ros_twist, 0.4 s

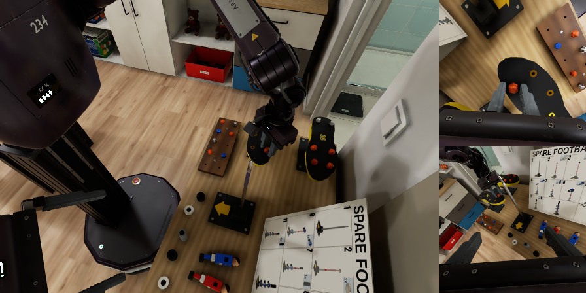R 370 -241 334, 53 64 -56, 56 -76 -33, 110. L 592 114 149, 0 0 -100, -71 71 0, 24. Base. Camera 551 -282 669, -15 57 -81, 97 25 0

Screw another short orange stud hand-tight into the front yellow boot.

right_twist: {linear: {x: 0.000, y: 0.000, z: 0.000}, angular: {x: 0.00, y: 0.00, z: 0.00}}
right_gripper: {position: 0.110}
left_twist: {linear: {x: -0.021, y: 0.003, z: 0.042}, angular: {x: -0.10, y: -0.20, z: 0.81}}
left_gripper: {position: 0.024}
cmd_vel: {linear: {x: 0.000, y: 0.000}, angular: {z: 0.000}}
